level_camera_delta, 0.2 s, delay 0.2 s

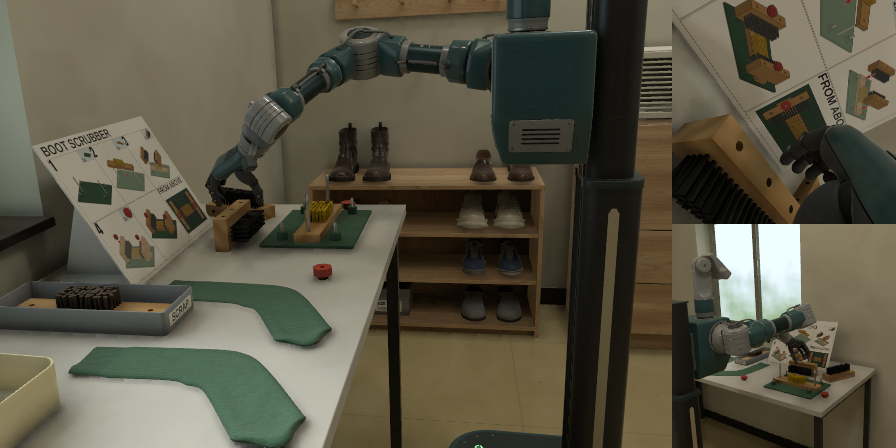R -225 324 1360, 10 88 47, -98 1 19, 76, tips 15 1 124, 21 92 126, 4 93 125, -13 93 122, -27 92 108. Base. Camera 1176, -1 27 96, 100 5 0

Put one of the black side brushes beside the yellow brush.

R497523501500498500497t500503500i500498500m500497500r500497500l500496501 B500500500
